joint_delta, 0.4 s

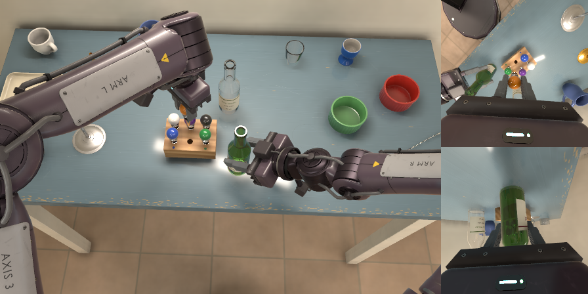R joints -65 136 25 117 18 -6 90, 507 -70 878, 48 70 -53, -83 56 0, 52. L joints 128 2 -131 76 -61 46 110, 555 34 1003, -1 0 -100, 78 62 -1, 26. Torso joints 671. Camera 127 -10 1721, 42 -3 -91, -7 -100 0

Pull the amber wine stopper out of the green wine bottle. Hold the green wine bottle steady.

R496501501497503501499490 L477509499506509473501474
